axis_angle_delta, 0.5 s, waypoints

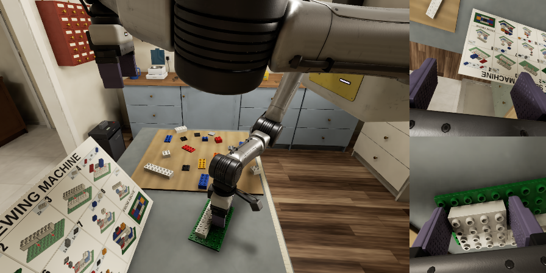R 367 95 26, 0 0 -100, 42 91 0, 73. L 614 49 442, 0 0 -100, 0 100 0, 94. Base. Camera 437 516 549, -3 -86 -50, -100 3 0

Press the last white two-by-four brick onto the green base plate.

right position: 0.1 -0.4 2.3; gripper: 3.2
left position: 0.0 0.0 0.0
base: 0.0 0.0 0.0
